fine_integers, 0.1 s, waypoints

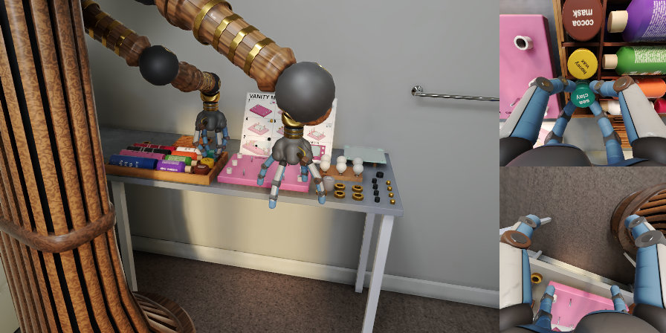R 410 -458 95, 0 0 -100, 0 100 0, 195, tips 0 -110 179, 109 0 179, 0 109 179, -109 0 179. L 579 -9 69, 2 1 -100, -91 42 -1, 43, tips 0 31 179, 31 0 178, 0 -31 179, -32 1 179. Base. Camera -580 -943 653, 77 50 -40, 55 -84 2
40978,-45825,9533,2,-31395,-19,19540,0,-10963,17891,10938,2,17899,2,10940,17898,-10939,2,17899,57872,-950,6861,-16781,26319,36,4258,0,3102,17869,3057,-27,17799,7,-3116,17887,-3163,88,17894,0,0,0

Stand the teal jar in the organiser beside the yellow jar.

40986,-45798,9536,8,-31402,-5,19540,0,-10955,17894,10935,2,17900,2,10935,17900,-10935,2,17900,57840,-986,5785,-16762,26302,14,2814,0,2803,17769,2659,-14,17700,10,-2715,17786,-2760,83,17794,3,15,-4
